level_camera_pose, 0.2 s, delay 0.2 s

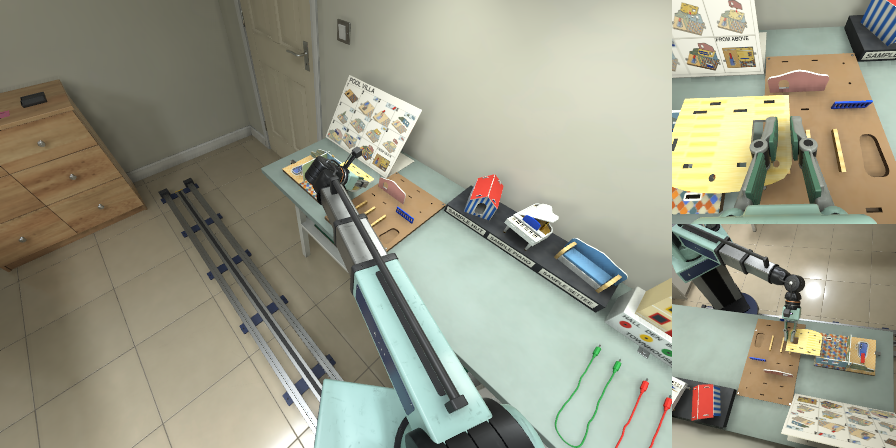R 93 661 750, 61 61 51, 64 0 -76, 14. Base. Camera 789, 0 77 64, 100 0 0
R523665437561561551564500424014 B500500500

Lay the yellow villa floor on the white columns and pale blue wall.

R507662459561561551565500424000
